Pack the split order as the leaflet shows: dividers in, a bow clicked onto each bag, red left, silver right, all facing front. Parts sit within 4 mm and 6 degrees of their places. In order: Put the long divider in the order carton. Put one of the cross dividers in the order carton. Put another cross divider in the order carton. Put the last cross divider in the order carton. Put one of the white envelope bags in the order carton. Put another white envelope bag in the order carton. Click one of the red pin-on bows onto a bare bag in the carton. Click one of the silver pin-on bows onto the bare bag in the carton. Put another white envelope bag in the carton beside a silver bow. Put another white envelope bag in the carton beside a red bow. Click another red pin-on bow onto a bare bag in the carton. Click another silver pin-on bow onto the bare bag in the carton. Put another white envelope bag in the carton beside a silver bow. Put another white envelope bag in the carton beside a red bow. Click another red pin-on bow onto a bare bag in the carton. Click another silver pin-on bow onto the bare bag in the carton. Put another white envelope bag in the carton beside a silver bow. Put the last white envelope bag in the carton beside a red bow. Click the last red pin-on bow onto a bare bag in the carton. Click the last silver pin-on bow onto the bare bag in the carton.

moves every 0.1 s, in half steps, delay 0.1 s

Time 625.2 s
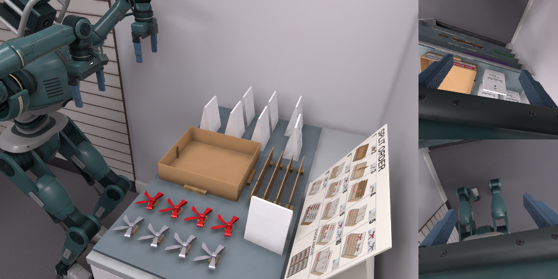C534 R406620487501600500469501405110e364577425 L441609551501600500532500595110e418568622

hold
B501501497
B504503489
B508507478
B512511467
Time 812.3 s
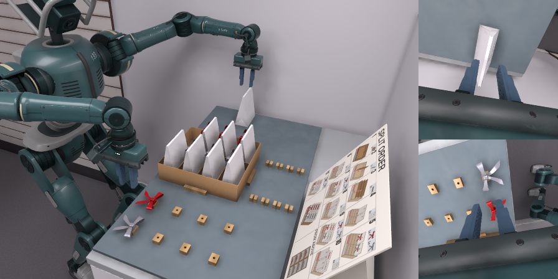C534 R447649419500600500408500538025e372588414 L539648575500600499408500539030e471595609

hold
L501500498
hold
hold
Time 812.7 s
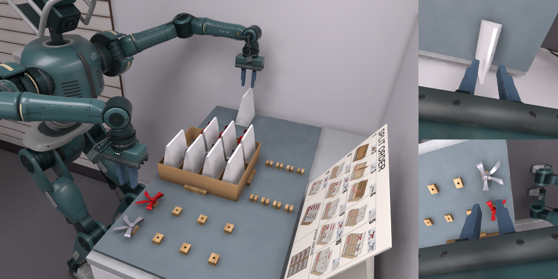C534 R447649419500600500408500538025e372588414 L540649577500600499408500539030e471596609

hold
L501518498
L501534498501500498500e502520507
L500538500
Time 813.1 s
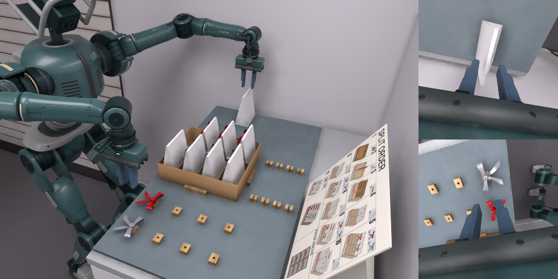C534 R447649419500600500408500538025e372588414 L540652577500600499408501539030e472596609

L500528500
L500524500
L500524500
L500518500
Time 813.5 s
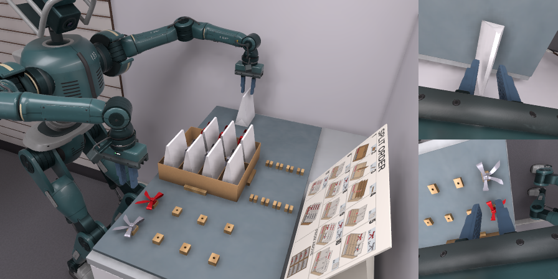C534 R447649419500600500408500538025e372588414 L540658577501600500408501539030e472600610

hold
L500500500
L500500500498498499477
hold
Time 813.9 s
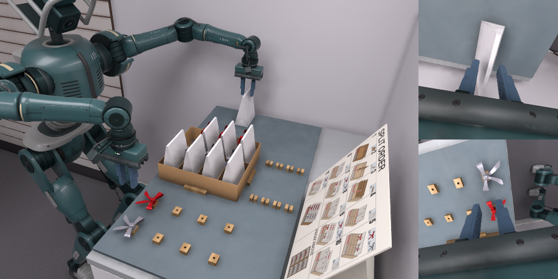C534 R447649419500600500408500538025e372588414 L540659577501600500408501539030e472601610

L500500500500500500500
L500498500
hold
hold
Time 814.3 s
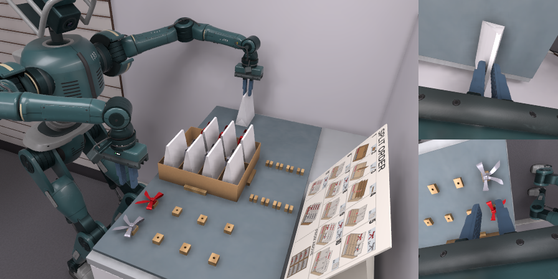C534 R447649419500600500408500538025e372588414 L540659577501600500408501539011e472601610

hold
L500500500500500500496
hold
L500500500500500500504
hold
hold
L500500500500500500504
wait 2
L500490500
L500480500
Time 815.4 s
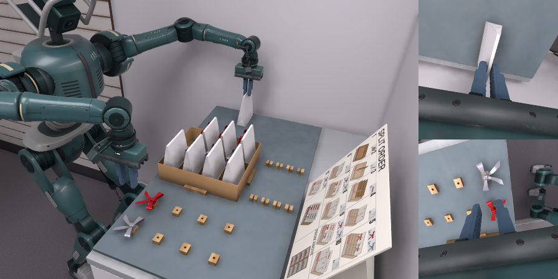C534 R447649419500600500408500538025e372588414 L540660577501600499408501539008e472601610

L500456500
L498434499
L494414492
L484406481
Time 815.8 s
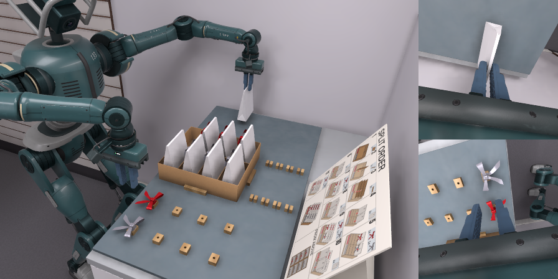C534 R447649419500600500408500538025e372588414 L540651577501600499408501539008e472598610

L467414464
L452430446
L436448427e487466500
L427458416
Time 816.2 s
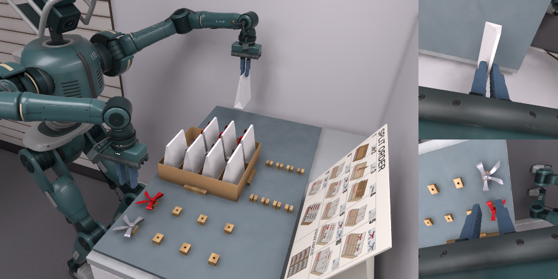C534 R447649419500600500408500538025e372588414 L534634570502600500408502539008e470591609

L421462411
L421462411
L419464410
L421464411e496464465
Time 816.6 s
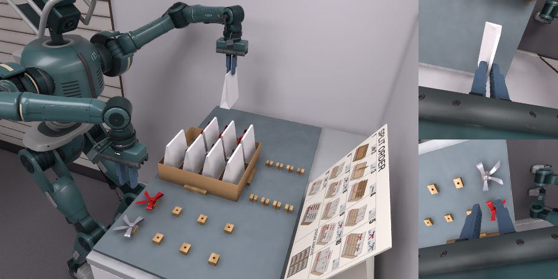C534 R447649419500600500408500538025e372588414 L518625552502600500408502539008e468585607

L422464410
L422462410
L422462412
L423466415
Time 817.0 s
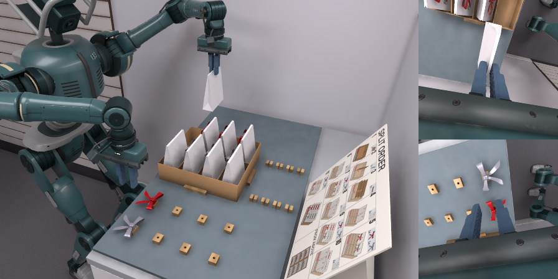C534 R447649419500600500408500538025e372588414 L501618533501600500408501539008e467578599

L432480423e490470450
L446498437
L464524459
L481546479
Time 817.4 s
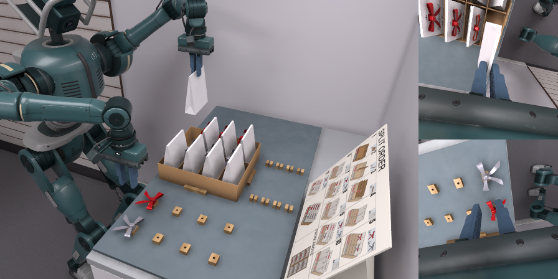C534 R447649419500600500408500538025e372588414 L486613517501600500408501539008e465572589

L494564492
L498572499
L500574500
L500570500e510520503
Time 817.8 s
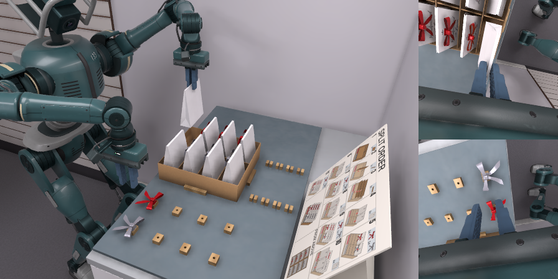C534 R447649419500600500408500538025e372588414 L484626514501600500408501539008e468576588

L500558500
L500542500
L500524500
hold
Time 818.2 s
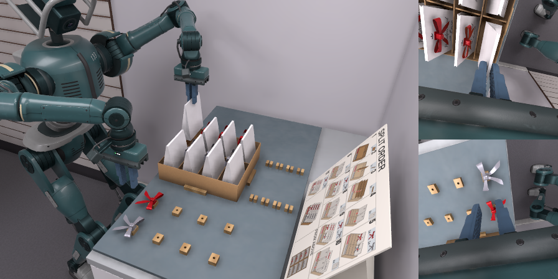C534 R447649419500600500408500538025e372588414 L484638514501600500408501539008e470580589

hold
L499498502
L499500502
L499506502
L499516502
